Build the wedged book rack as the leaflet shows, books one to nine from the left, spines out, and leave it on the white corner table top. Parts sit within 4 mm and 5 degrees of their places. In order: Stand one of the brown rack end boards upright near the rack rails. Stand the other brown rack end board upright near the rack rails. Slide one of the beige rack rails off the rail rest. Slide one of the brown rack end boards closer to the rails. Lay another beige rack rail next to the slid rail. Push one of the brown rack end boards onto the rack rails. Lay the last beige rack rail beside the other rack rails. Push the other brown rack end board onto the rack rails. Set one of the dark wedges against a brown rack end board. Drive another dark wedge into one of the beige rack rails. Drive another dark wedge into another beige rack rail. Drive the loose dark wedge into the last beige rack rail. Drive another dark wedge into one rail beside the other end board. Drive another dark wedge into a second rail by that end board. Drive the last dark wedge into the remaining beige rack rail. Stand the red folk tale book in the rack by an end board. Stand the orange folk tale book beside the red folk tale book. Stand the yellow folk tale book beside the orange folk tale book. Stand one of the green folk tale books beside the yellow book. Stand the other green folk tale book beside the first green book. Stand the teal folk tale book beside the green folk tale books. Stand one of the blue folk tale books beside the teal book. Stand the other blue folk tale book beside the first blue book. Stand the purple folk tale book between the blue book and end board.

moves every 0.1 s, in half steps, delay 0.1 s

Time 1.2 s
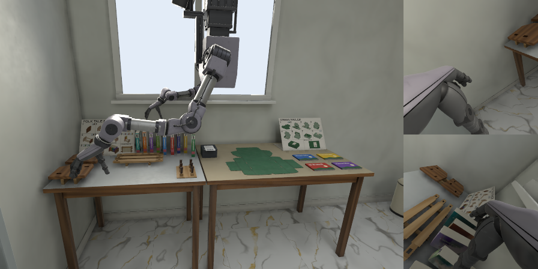C516 R407589666500600500401500486096t515488623i526605624m505606625r484606622l460602603e509532696 L391600446500600500599500514096t515512623i526395624m505394625r484394622l460398603e489555480

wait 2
Rr501490501l500498501
Rr504458494l505476507
Rr505437467l511447495
Rr504448447l512439467
Rr501476456l507460453
Rr500495478l502488465
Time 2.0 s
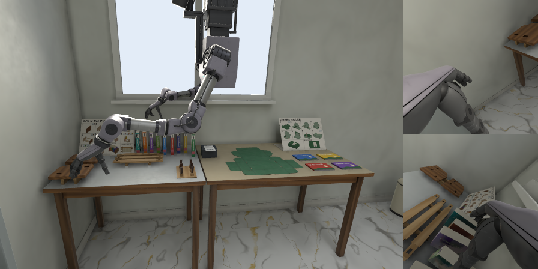C516 R407589666500600500401500486096t515488623i526605624m505606625r489540581l473540587e509532696 L391600446500600500599500514096t515512623i526395624m505394625r484394622l460398603e489555480

Rr500499493l499502484
Rr500500495l500501494
B502504503
Rr500501498 B507513511
Rl500500499 B514525522
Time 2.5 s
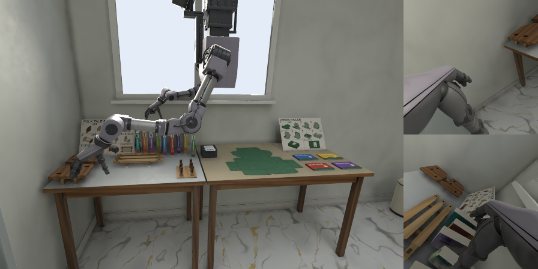C516 R407589664500600500401500485096t515488623i526605624m505606625r489540567l473537560e507532693 L391601444500600500599500515096t515512623i526395624m505394625r484394622l460398603e489555477

B520537532
B524546538
B526551543
B526552545
B526551543
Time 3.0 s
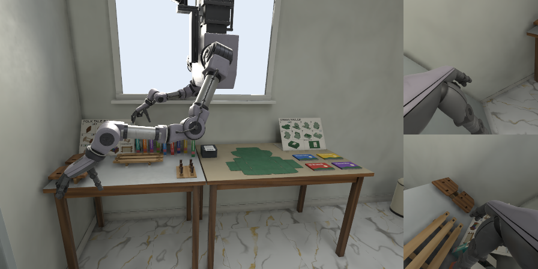C516 R387589622500600500404500472096t515488623i526605624m505606625r489540566l473538560e481532663 L402600402500600500596500528096t515512623i526395624m505394625r484394622l460398603e495555447

B524547540
B520539533
B515528524
B508516514
hold
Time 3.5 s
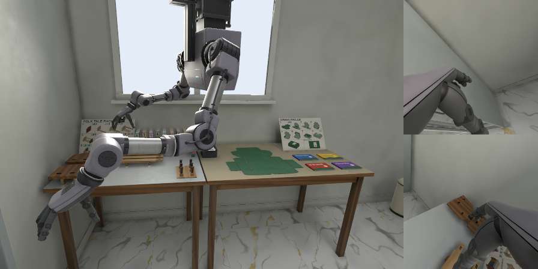C516 R374589582500600500408500460096t515488623i526605624m505606625r489540566l473538560e464532637 L417600365500600500592500540096t515512623i526395624m505394625r484394622l460398603e503555424

hold
hold
hold
hold
hold
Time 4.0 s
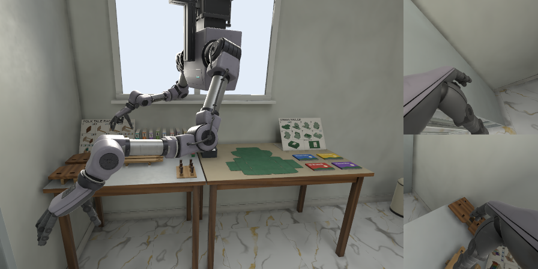C516 R374589582500600500408500460096t515488623i526605624m505606625r489540566l473538560e464532638 L418600365500600500592500540096t515512623i526395624m505394625r484394622l460398603e503555425

R493498506495510497500t500501500i500499500m500499500 L500478506497500505500t500499500i500501500m500501500r500501500l500501501
R485496512488520493500t500504501i500496501m500495500 L499450513494500510500t500496501i500504501m500505500r500505500l501503502
R475492521481532491500t500508501i499492501m500492500 L499424519489502513500t500492501i499508501m500508500r501508500l501506503
R468490529476542488500t500510501i499490501m500490500 L496402526486502518500t500490501i499510501m500510500r501510500l502507504
R465490532474548486500t500511500i499490500m500489500 L495388528485502523500t500489500i499510500m500511500r501511500l502508504
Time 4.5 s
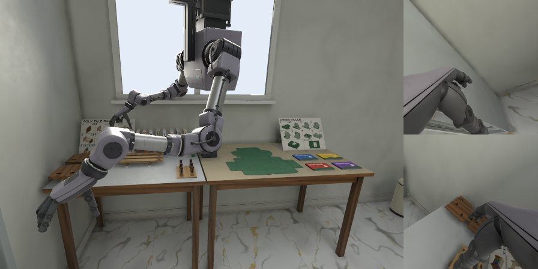C516 R371587584505599489403502477091t515494624i525599626m505600625r489540566l473538560e460526641 L417588368492599494591510539091t515506624i525401626m505400625r484400622l461403606e509557425

R463490533472550487500t500511500i499490500m500489500 L494382531487502522500t500489500i499510500m500511500r501511500l502508503
R465490530472548487500t500511500i499490500m500489500 L495384528487502522500t500489500i499510500m500511500r501511500l502509502
R465490532474548486500t500511500i499489500m500489500 L496382530486502524500t500493500i499511500m500511500r501511500l502509501
R467490532474548486500t500511500i499489500m500489500 L496384530485502523500t500494500i500504500m500505500r500505500l501503500
R465490532472550487500t500504500i500500499m500498500 L494380531485502523500t500496500i500503500m500505500r500505500l500500499
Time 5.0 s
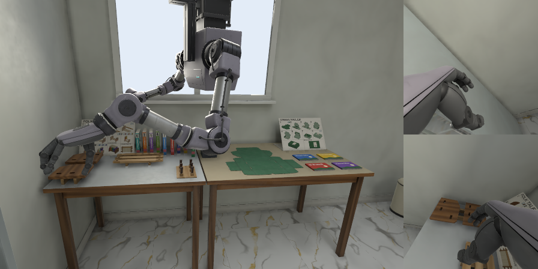C516 R361584592506592460403515521057t515510624i524582626m505583625r489540566l473538560e454518643 L415555376470593480587535535059t515491624i524418626m505417625r486417622l465418611e514557425

R465492532472550487500t500514499i500495500m500494499r500500498l500500498 L491382529485502523500t500496500i500503500m500503500l500501499
R469492531474548486500t499500500i500497500m500498500r500500499l500501500 L493386529485502523500i500502500m500501500l501503499
R469492531474550486500t500502500m500496500r500500501l500500501 L495384528486502524500t500488499i499507499m500503499
R468492529474548486500t501508499i500494499m500494499r500500499l500501500 L495386528485502523500t500498500i500501500m500501500l500500499
R468492529474548486500t500499500i500499500m500499500r500500501l500499500 L493386529485502523500l500500501
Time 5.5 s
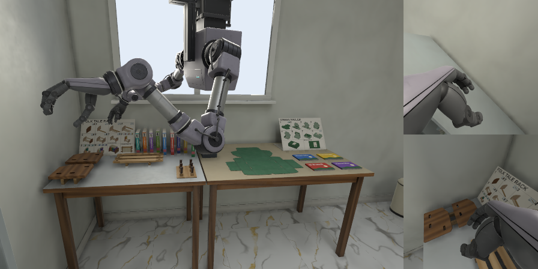C516 R351582600493577437426538555044t515518624i523576626m505577625r489540566l473538560e451517642 L413522383451581468577558527046t515482624i523423625m505421625r486420622l465420609e505556425

R468490529472550487500t500498500i500501500 L493384529485502523500l500500501
R468492529471550485500 L493388529485502523500
R468492527474548486500 L495398526487502520500
R470492527474548486500 L495424520491502515500
R472492528474548486500 L497452513494500510500
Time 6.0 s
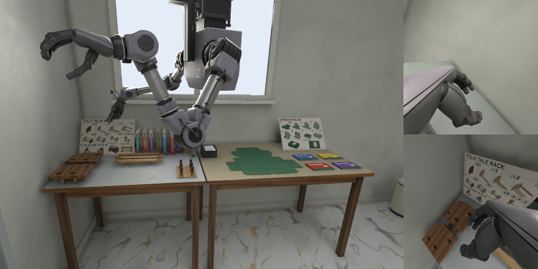C516 R342579607469561427462563568044t515517624i523576625m505576625r489540566l473537559e447520639 L410492390435565459564575516049t515485624i523421626m505421625r486420622l465420610e487551429

R472492526474548486500 L500476506495500505500
R469490525474548486500
R469490525471550485500
R467492525471550485500
R469492525474548486500
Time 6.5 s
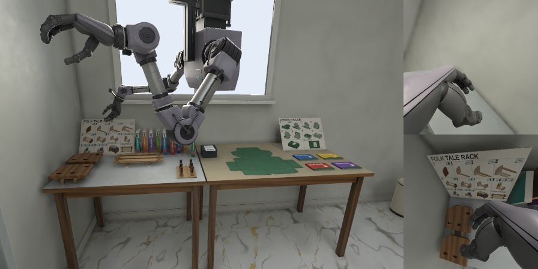C516 R332576615444548433503583556044t515517624i523576625m505576625r489540566l473537559e441524634 L410487391433561458562577515049t515485624i523421626m505421625r486420622l465420610e485550430

R469490523474548486500
R471490522474546486500
R470490520476544488500
R477492516481534491500
R486496510488524493500
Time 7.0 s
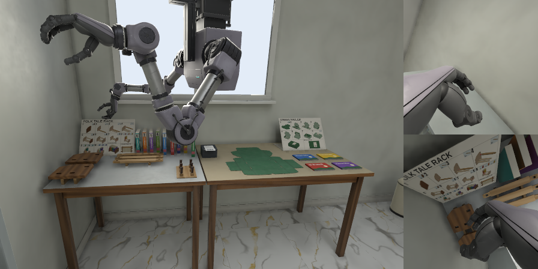C516 R323573621424542451532591527044t515517624i523576625m505576625r489540566l473537559e434526628 L410487391433561458562577515049t515485624i523421626m505421625r486420622l465420610e485550430

R493498506
R496500501498504501500
R500500500
hold
hold
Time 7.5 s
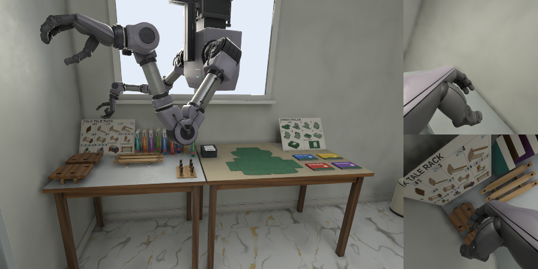C516 R322572623421541455536591520044t515517624i523576625m505576625r489540566l473537559e433526627 L410487391433561458562577515049t515485624i523421626m505421625r486420622l465420610e485550430

hold
hold
hold
R499498502
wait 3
R500504500 L500502500
R500510500e500508500 L500508500e500508500
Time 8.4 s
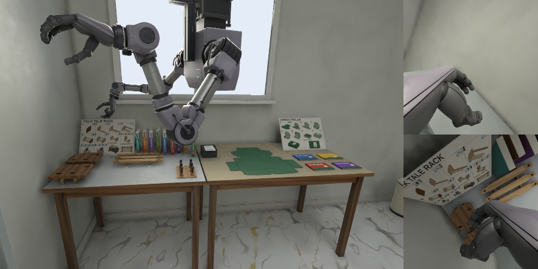C516 R322572623421541455536591520044t515517624i523576625m505576625r489540566l473537559e433526627 L410487391433561458562577515049t515485624i523421626m505421625r486420622l465420610e485550430

R502518499e500518500 L500518500e499518498
R502526499e501526502 L500526500e499526498
R500532500e498534501 L500534500e499534498
R500540500e498542499 L500542500e500542500
R500550500e499546496 L500550500e504546501
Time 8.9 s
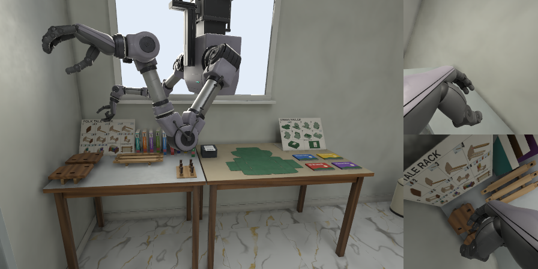C516 R322581623421541455536591520044t515517624i523576625m505576625r489540566l473537559e433535627 L410496391433561458562577515049t515485624i523421626m505421625r486420622l465420610e485558430

R500552500e498546494 L500550500e509546504
R500544500e499542496 L500544500e504542501
R500538500e500538500 L500536500e498538499
R500540500e500540500 L500538500e498540499
R500542500e499542498 L500542500e500542500
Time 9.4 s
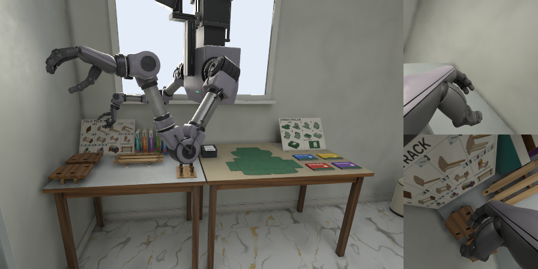C516 R322593623421541455536591520044t515517624i523576625m505576625r489540566l473537559e433546626 L410508391433561458562577515049t515485624i523421626m505421625r486420622l465420610e486570430

R500540500e499540498 L500542500e502540499
R500538500e500540500 L500540500e500538500
R500540500e500540500 L500538500e498538499
R500540500e500540500 L500538500e499538498
R500540500e500540500 L500540500e500540500
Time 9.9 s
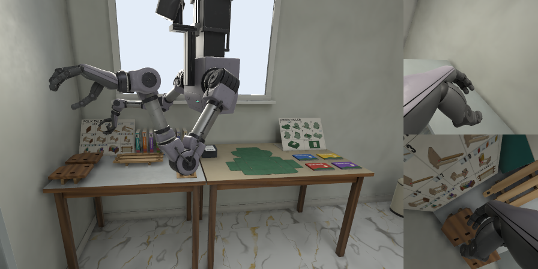C516 R322604623421541455536591520044t515517624i523576625m505576625r489540566l473537559e433557626 L410519391433561458562577514049t515485624i523421626m505421625r486420622l465420610e487581430

R502538499e500540500 L500540500e498540499
R500540500e500540500 L500540500e498540501
R500540500e499540498 L500540500e500540500
R500538500e500538500 L500538500e499538498
R500538500e500540500 L500538500e499538498
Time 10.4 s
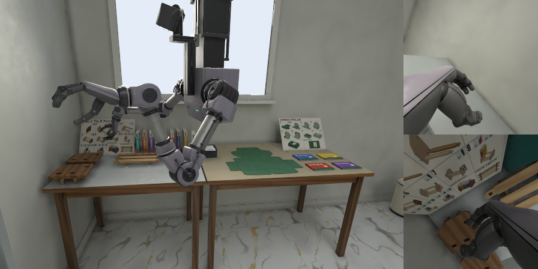C516 R322615623421541455536591520044t515517624i523576625m505576625r489540566l473537559e433568626 L410530391433561458562577515049t515485624i523421626m505421625r486420622l465420610e487592430

R500540500e499540498 L500540500e500540500
R500542500e499540498 L500540500e500540500
R500540500e500540500 L500540500e500540500
R500540500e500540500 L500540500e500540500
R500538500e500540500 L500540500e500540500
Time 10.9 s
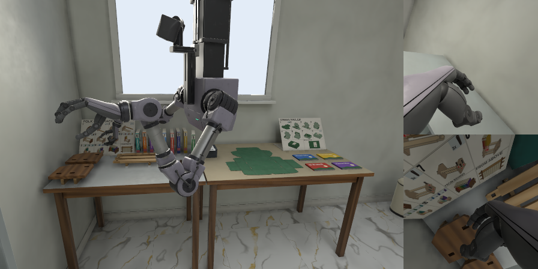C516 R322626623421541455536591520044t515517624i523576625m505576625r489540566l473537559e433579626 L410541391433561458562577515049t515485624i523421626m505421625r486420622l465420610e487603430

R500540500e500540500 L500540500e498540501
R500540500e500540500 L500540500e498540499
R500538500e500540500 L500538500e498538499
R500532500e501536502 L500532500e493534498
R500524500e499530504 L500524500e491528496
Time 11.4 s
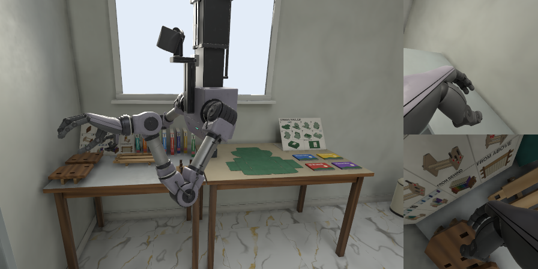C516 R322636623421541455536591520044t515517624i523576625m505576625r489540566l473537559e433590626 L410551391433561458562577515049t515485624i523421626m505421625r486420622l465420610e486614430

R500514500e499518504 L500514500e493516498
hold
hold
hold
hold
hold
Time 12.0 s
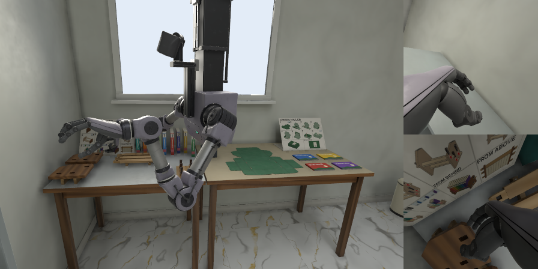C516 R322638623421541455536591520044t515517624i523576625m505576625r489540566l473537559e433592627 L410553391433561458562577515049t515485624i523421626m505421625r486420622l465420610e485616430

E501492
E502471
E504448
E505437
E504448
hold
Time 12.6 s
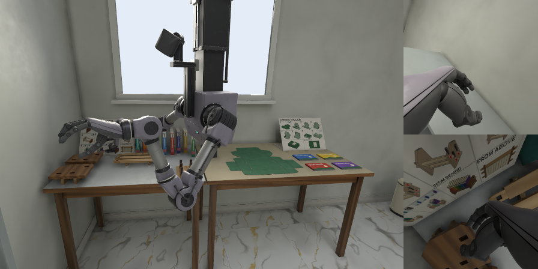C516 R322638623421541455536591520044t515517624i523576625m505576625r489540566l473537559e433592627 L410553391433561458562577515049t515485624i523421626m505421625r486420622l465420610e485616430

hold
hold
hold
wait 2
R500504500
R501518496500498500500
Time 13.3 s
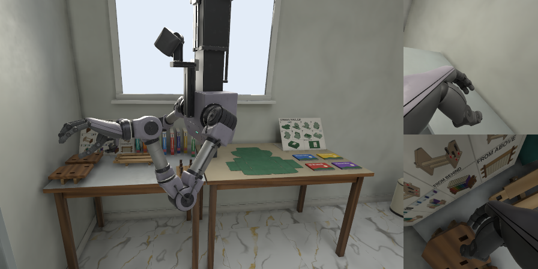C516 R322638623421541455536591520044t515517624i523576625m505576625r489540566l473537559e433592627 L410553391433561458562577515049t515485624i523421626m505421625r486420622l465420610e485616430

R502536491
R500550492
R495552495502500500500
R478536495
R464518494500500500500
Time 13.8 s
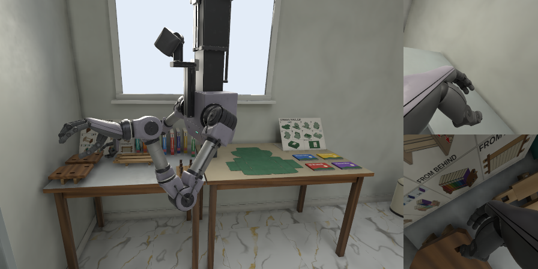C516 R320649621421541454536591521044t515517624i523576625m505576625r489540566l473537559e429598618 L410553391433561458562577515049t515485624i523421626m505421625r486420622l465420610e485616430

R461508493 L498500500
R468504493
R483502498
hold
hold
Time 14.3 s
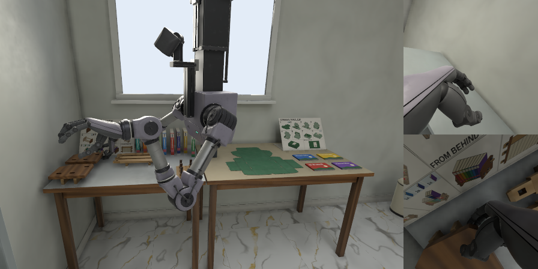C516 R313650620421541454536591521044t515517624i523576625m505576625r489540566l473537559e420596609 L410553391433561458562577515049t515485624i523421626m505421625r486420622l465420610e485616430

R500502500
hold
hold
Rt500502500i500498500m500499500
Rt500505500i500495500m500495500
hold
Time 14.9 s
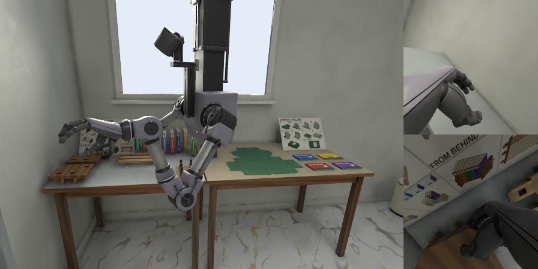C516 R313651620421541454536591521041t515519624i523574625m505575625r489540566l473537559e420596609 L410553391433561458562577515049t515485624i523421626m505421625r486420622l465420610e485616430

Rt500504500i500495500m500495500
Rt500503500i500495500m500495500
Rt500503500i500495500m500495500
Rt500503500i500495500m500495500
Rt500504500i500495500m500495500
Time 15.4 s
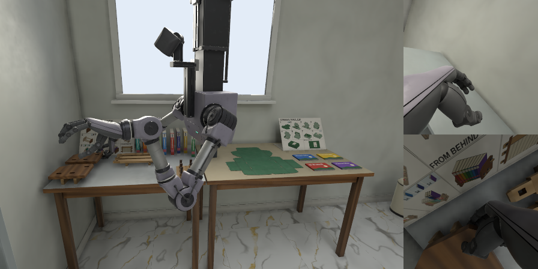C516 R313651620421541454536591521027t515524624i522567625m505567625r489540566l473537559e420596609 L410553391433561458562577515049t515485624i523421626m505421625r486420622l465420610e485616430

Rt500504500i500495500m500495500
Rt500504500i500495500m500495500
Rt500504500i500495500m500495500
Rt500504500i499494500m500499500
Rt500505499i500497499m500497499
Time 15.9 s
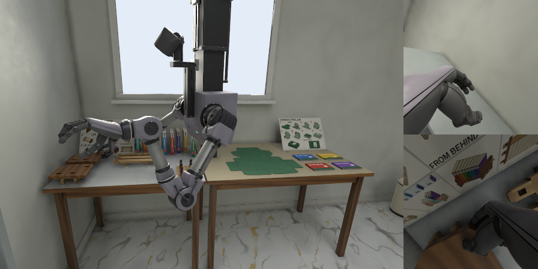C516 R313651620421541454536591521018t515528625i522561626m505561626r489540566l473537559e420596609 L410553391433561458562577515049t515485624i523421626m505421625r486420622l465420610e485616430

Rt501517495i499491497m500492496r500500497l500501498
Rt503528489i499486494m500486493l500500497
Rt504530487i499484493m500485492r500500497
R500496500502500500500t504530487i499482493m500484492r500500497l500500498
R501486498510500500500r500500497l500500498
R503472495521500501500t504529488r500500497l500500498
